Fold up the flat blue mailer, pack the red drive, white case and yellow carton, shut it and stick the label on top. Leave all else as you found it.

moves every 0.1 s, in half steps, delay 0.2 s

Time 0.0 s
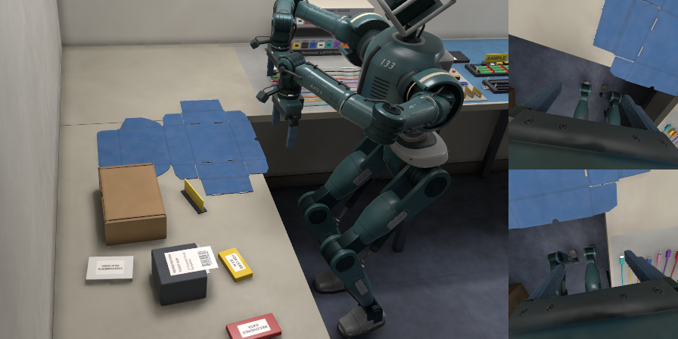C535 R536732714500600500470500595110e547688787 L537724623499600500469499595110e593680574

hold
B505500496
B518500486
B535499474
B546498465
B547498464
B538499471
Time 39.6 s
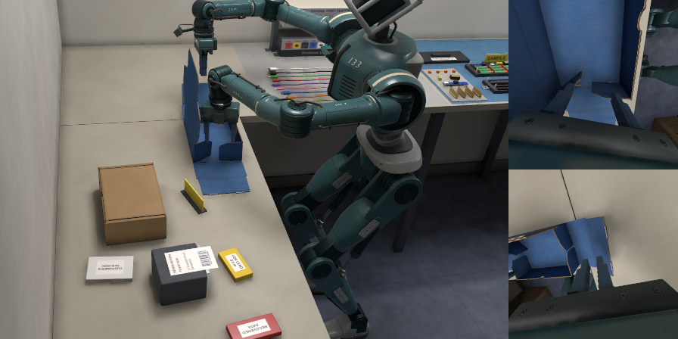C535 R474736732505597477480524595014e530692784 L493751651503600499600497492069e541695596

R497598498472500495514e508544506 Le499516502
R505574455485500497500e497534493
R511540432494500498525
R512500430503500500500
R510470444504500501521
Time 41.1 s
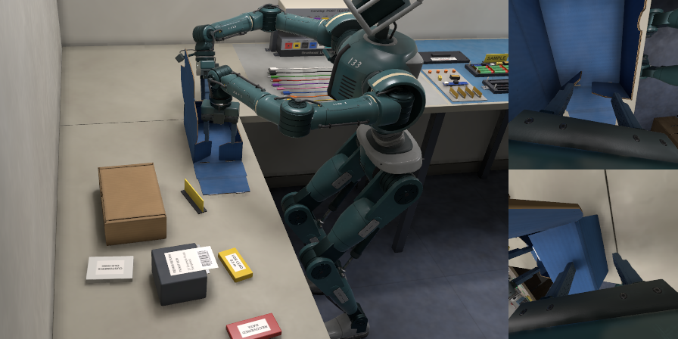C535 R479749708509589455482546587069e529701783 L493751651503600499600497492069e541694596

R499506492500498500493
R505516465502500501500
R510526441507502505486e481496472
R504534452524504514500
R494538481540506526475
R487544501545508534500
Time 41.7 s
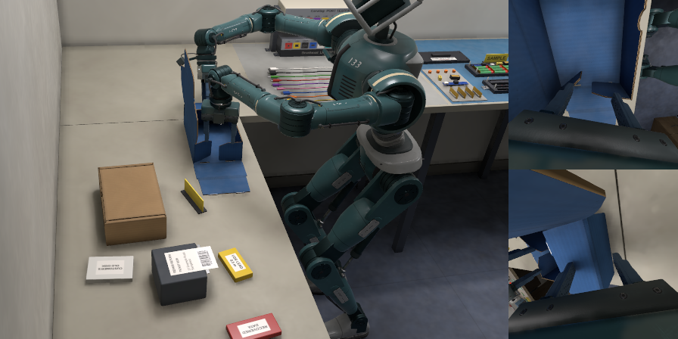C535 R480751701507589456481545587070e527701780 L493751651503600499600497492070e541694596

R483548507541506536472
R479554510530504533500
R477548508520502531490
R480538508508500527490
R484522513498500523477
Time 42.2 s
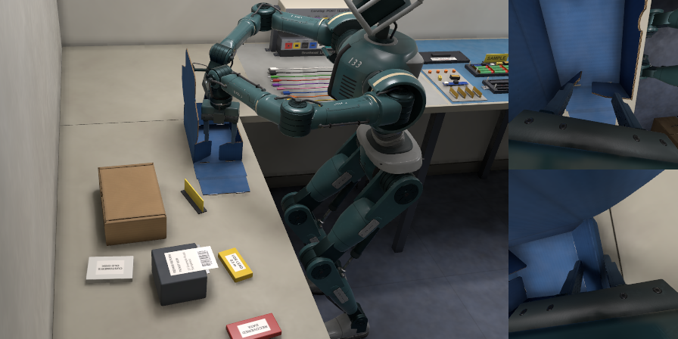C535 R478759701478597490479506598033e523697773 L493751651503600499600497492071e541694596

R485504514495502521500
R486500512497502518500 L508542499
R488498506498500513500 L510518492
R490498503499500509500 L511492484
L509474472
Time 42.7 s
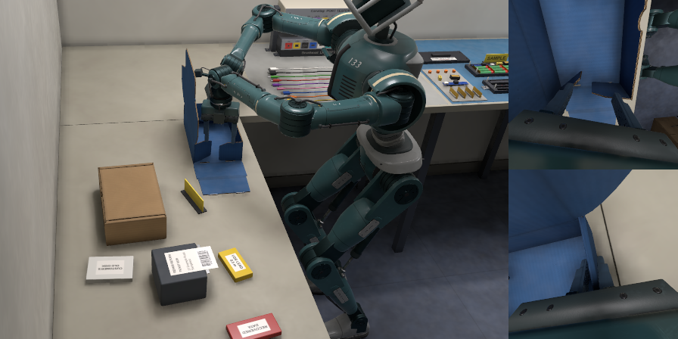C535 R476764703458590491479500598014e524699776 L493751651503600499600497492071e541694596

L505466462501494496460
R500506500 L513472450498466499460
R500514500 L521486442496434502460e529486447
R502518501 L525498437495416504460e536490442
R502524501 L523506436496412502460e540498443
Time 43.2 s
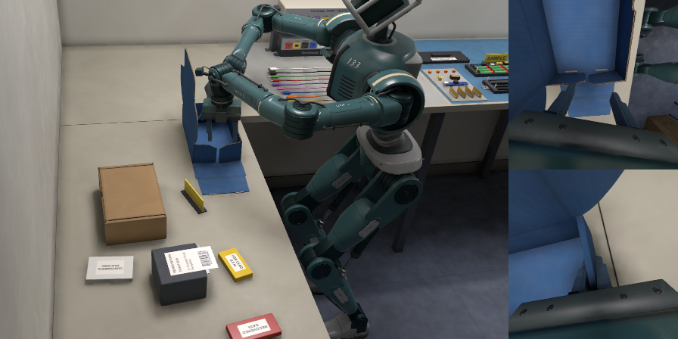C535 R474763703454588490479500598011e525699777 L495745643506600499600494502059e544691589

R502528501 L516518435496414502460e538504449
R502530501 L506524436498414503467e531510459
R502530501 L500528437498414503500e531512463
R502534501 L500532437498412503500e531512466
R502538501 L499532436499412502500e533510467
